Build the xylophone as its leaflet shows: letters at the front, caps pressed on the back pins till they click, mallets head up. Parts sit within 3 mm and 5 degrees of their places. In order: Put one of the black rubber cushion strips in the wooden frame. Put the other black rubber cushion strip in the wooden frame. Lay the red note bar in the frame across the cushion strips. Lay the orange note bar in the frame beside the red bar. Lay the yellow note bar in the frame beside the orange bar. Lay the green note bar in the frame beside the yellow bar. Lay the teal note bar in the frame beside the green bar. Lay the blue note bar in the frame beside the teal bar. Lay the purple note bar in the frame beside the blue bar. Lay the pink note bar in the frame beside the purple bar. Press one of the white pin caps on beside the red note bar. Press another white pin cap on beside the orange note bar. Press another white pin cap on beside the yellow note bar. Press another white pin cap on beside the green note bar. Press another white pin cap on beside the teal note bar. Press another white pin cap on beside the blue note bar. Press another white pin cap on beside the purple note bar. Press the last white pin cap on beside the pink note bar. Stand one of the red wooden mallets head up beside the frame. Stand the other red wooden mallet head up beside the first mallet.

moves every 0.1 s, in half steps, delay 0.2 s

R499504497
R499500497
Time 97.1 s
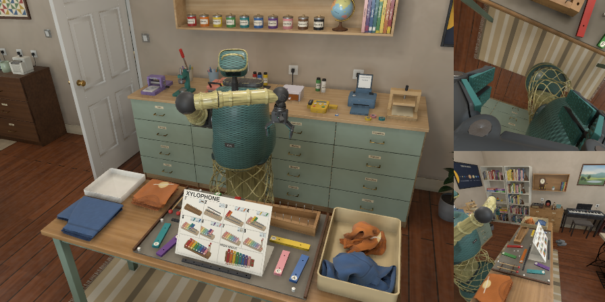C528 R562733717500600501405500530112e441677700

R499492497e515472510
R501484498e515462510
R501476498e517452511
R501468498e515444510
R500460496e515438512
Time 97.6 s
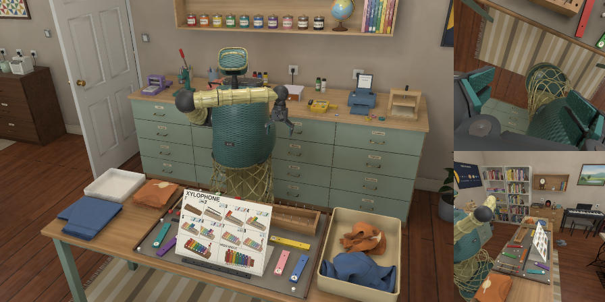C528 R562730717500600501405500530112e441675699

R499454497e514436514
R499452497e516438515
R501456498e517440513
R501466498e517444511
R501466496e515442510
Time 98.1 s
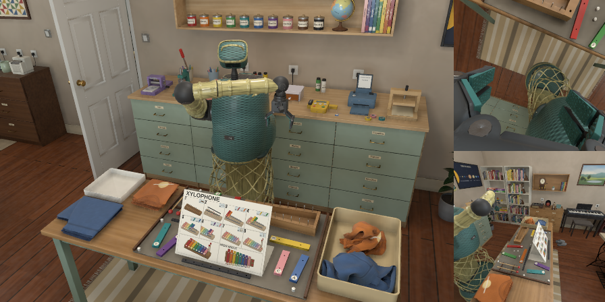C528 R562717717500600500405500530112e441664700

R500462496e515440510
R499460497e515438510
R501460498e517438513
R501466498e517442511
R501464498e517440511
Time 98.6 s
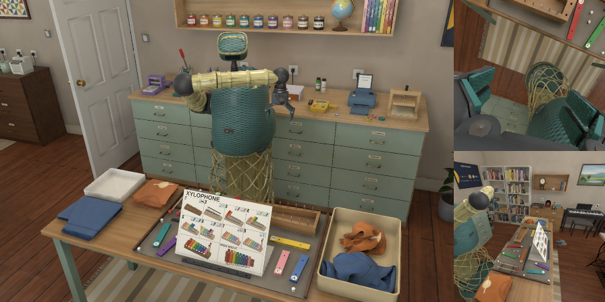C528 R562706717500600501405500530112e441653700

R500464496e517438511
R499460497e517438513
R499462497e517440513
R499464497e517442511
R501462496e517440511
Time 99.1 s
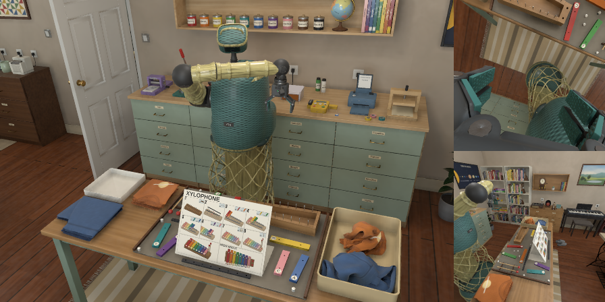C528 R562695717500600501405500530112e441642700

R501464496e517438511
R501462498e517436511
R499458497e517436513
R499458497e517438513
R499464497e517440511
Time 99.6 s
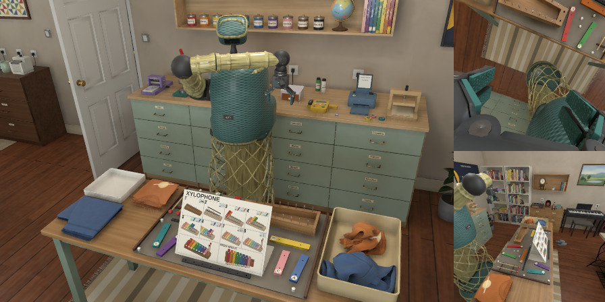C528 R562684717500600501405500530112e441631700

R501462496e517438511
R501462496e519438512
R499462497e518438513
R499464497e517440513
R500470496e517442511
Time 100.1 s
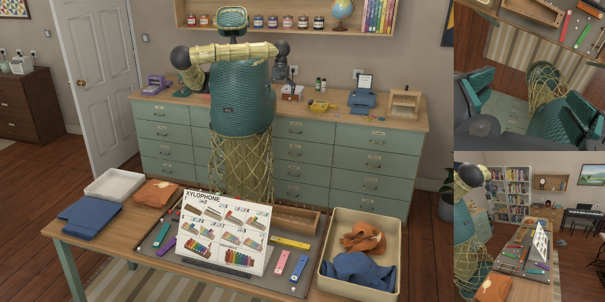C528 R562673717500600501405500530112e441619700

R501478496e518446509
R501488496e520458510
hold
hold
hold
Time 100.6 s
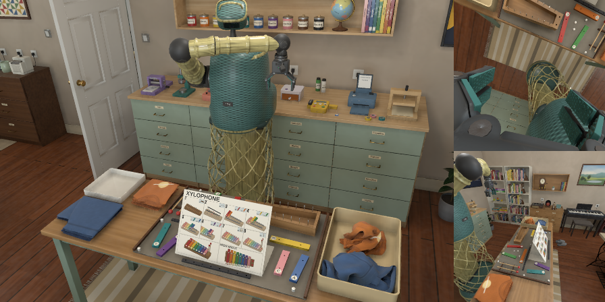C528 R562666717500600501405500530112e441611699

R499500497
hold
hold
B500500497
B500500491
B500500484
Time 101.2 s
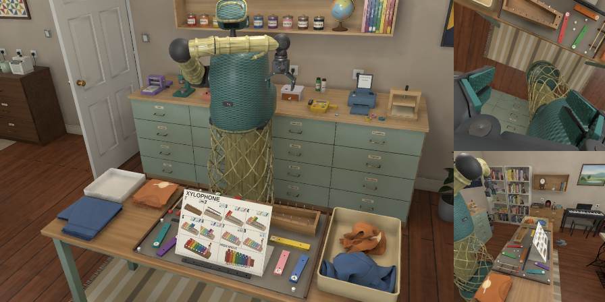C528 R562666717500600501405500530112e440611699

B500500479
B500500473
B500500467
B500500461
R497500497 B500500457
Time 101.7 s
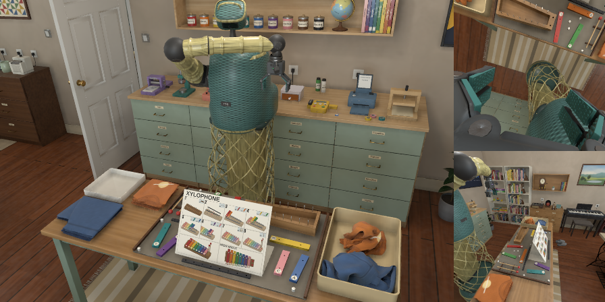C528 R554666713500600501407500537112e433611704

B500500452
B500500446
B500500442
R499502497 B500500438
B500500434
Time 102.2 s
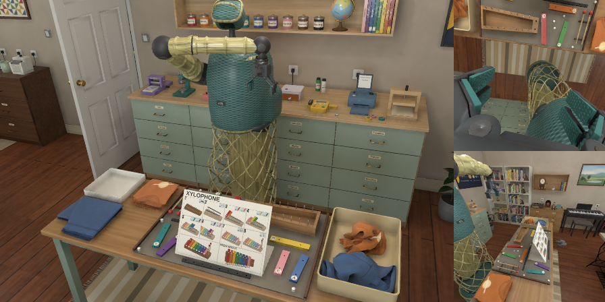C528 R535666706500600501416500554112e415611719

B500500430
B501500428
B501500424
B500500421
B499500420
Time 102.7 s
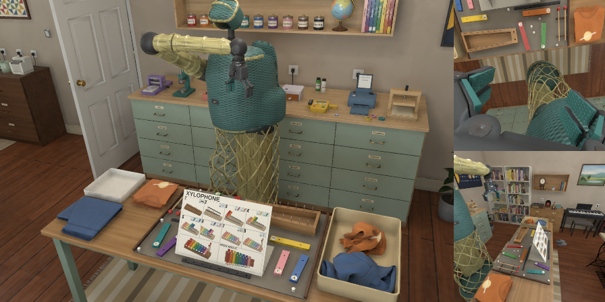C528 R506666702500600501433500574112e395611745

R498500499 B499500418
B500500416
B500500415
B501501413
B501501414
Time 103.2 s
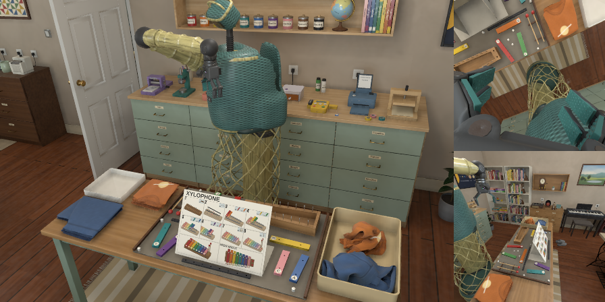C528 R471665708501600500458500591112e380610782

B500501417
B499501418
B500501418
B500501420
B500501422
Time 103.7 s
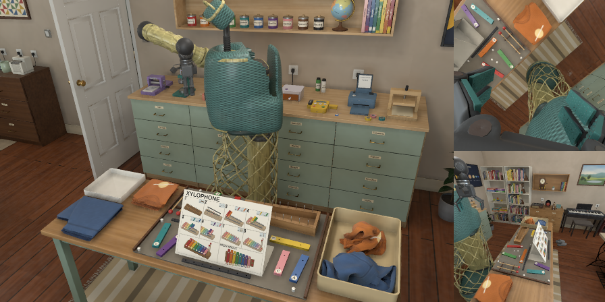C528 R441666724500600501490499599112e379608823

B500501426
B500501430
B500501433
R496504481 B501501435
B501501439
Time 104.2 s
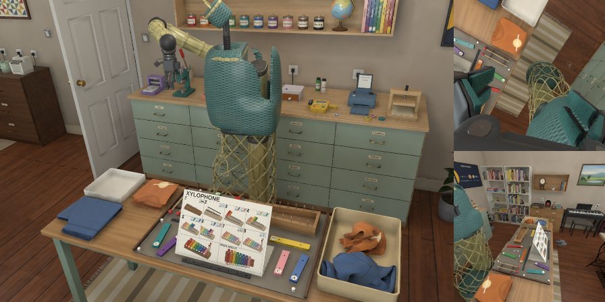C528 R419665751501600499518500598112e388608858

B500501445
R486516448 B500501450
B500501454
R496496505 B500501459
B501501465
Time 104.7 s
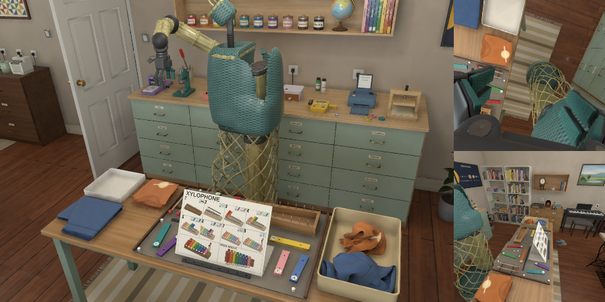C528 R406668764501600501539499592112e400610871

B501501470
B500501475
B500501481
R483510459 B501501489
B501501495
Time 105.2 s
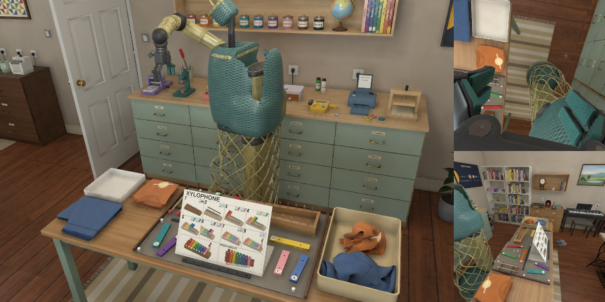C528 R405665784500600498550501587112e410609891

R486506482 B498501498
B491501500
B481501502
B472500506
B464500510
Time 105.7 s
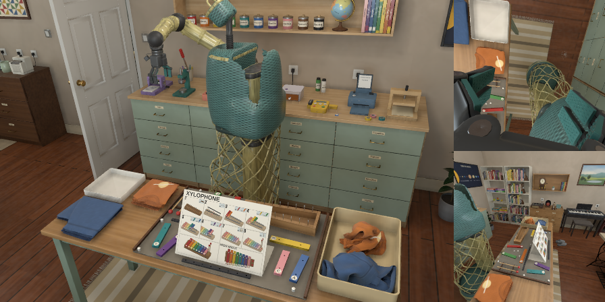C528 R402667779501600501552499585112e414609891

B456500510
B449499510
B443499510
B437499507
B434498505
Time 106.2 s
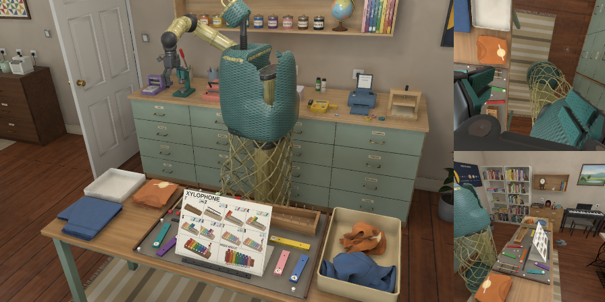C528 R422667766501600501552499585112e432609879

B432498505
B432498502
B432498501
B434499500
B437499499
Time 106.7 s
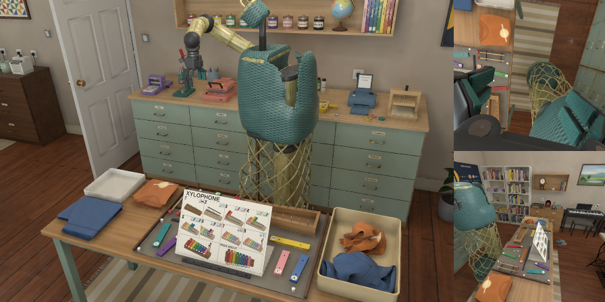C528 R455666752501600499551501586112e463607860

B442499501
B448499499
B455499498
B463499498
B472499498
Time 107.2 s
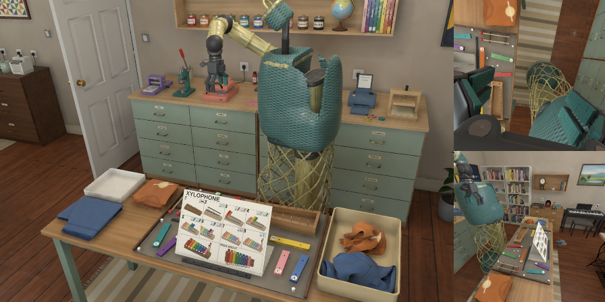C528 R483666730500600501551499586112e492607843

B481499498
B490499498
B497499500
B500499505
B501499511
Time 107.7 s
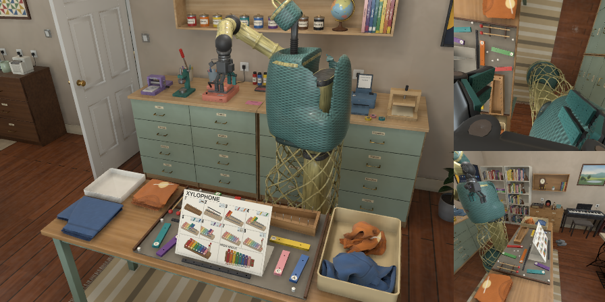C528 R493666728500600499551500586112e503607835

B501499516
B501499522
B500499527
R498502489 B500499533
B500499541
